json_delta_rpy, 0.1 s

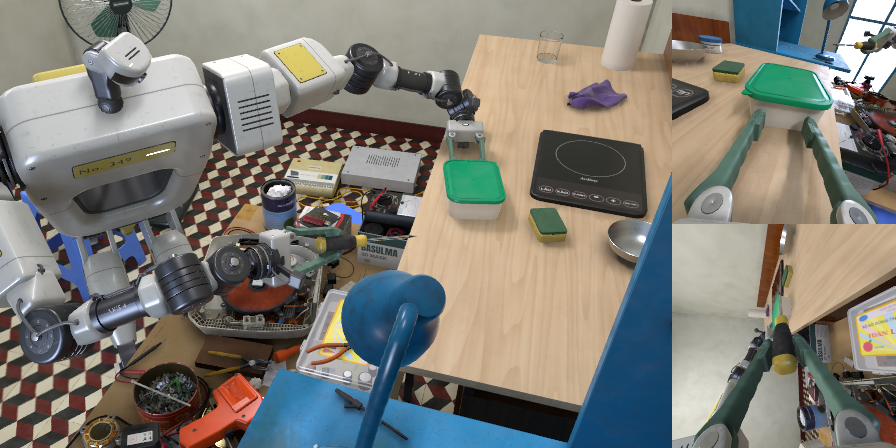R 493 314 145, -15 96 -24, 35 -18 -92, 28. L 270 842 31, 83 -51 -22, -52 -86 1, 57. Camera 1375 -150 988, -69 37 -62, 47 88 0

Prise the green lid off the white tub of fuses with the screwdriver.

{"right": {"position": {"x": 0.6, "y": -0.4, "z": 0.0}, "grip": 0.00}, "left": {"position": {"x": 1.4, "y": 0.7, "z": -0.3}, "rotation": {"roll": 0.0, "pitch": -0.1, "yaw": -0.3}, "grip": 0.78}}
